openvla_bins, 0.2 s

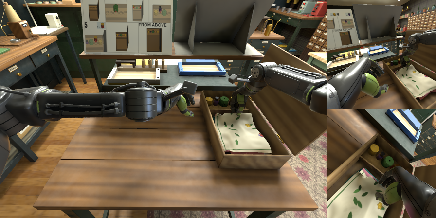R 340 13 704, 0 93 36, -4 -36 93, 24, tips 15 27 124, 21 67 125, 4 66 125, -12 67 122, -27 68 110. L 89 -4 494, 59 50 64, -9 82 -56, 31, tips 15 -24 124, 21 -69 125, 4 -70 125, -12 -70 121, -27 -72 109. Base. Head 0 40. Camera 541, 1 -76 -65

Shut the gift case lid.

127 117 124 142 128 128 65 128 128 128 128 128 128 128 128 128 128 128 128 128 128 128 128 128 128 128 128 128 81 128 128 128 128 128 128 128 128 128 128 128 128 128 128 128 128 128 128 128 128
